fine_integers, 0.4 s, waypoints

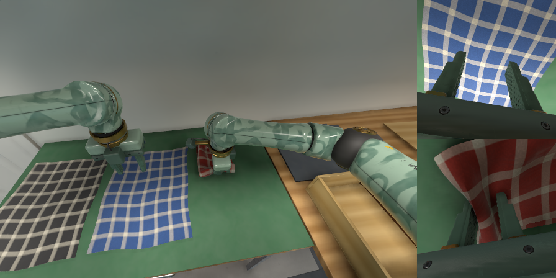R 494 -103 15, 14 -1 -99, 99 -8 14, 26. L 471 149 112, 0 1 -100, -1 -100 -1, 51. Base. Head -10 46. Camera 179 -14 493, 68 -12 -72, -17 -98 0
49369,-10305,1527,22292,20521,1478,2581,47065,14939,11157,-31362,214,6,5071,0,0,0,-1758,8019

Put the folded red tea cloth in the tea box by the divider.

49630,-10240,1405,22237,20598,1592,2563,47040,14876,11162,-31364,213,14,5070,8,-2,-1,-1724,8021
